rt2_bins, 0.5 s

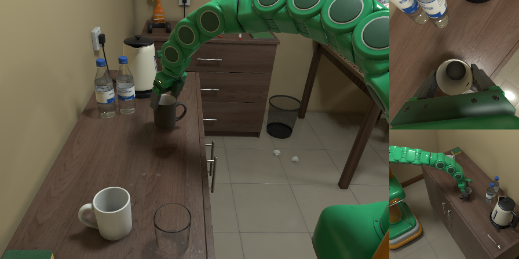R 534 612 108, 24 24 -94, 71 -71 0, 78. Camera -396 547 605, 84 -4 -55, -2 -100 4

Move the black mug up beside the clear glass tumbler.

0 107 126 129 128 128 127 69
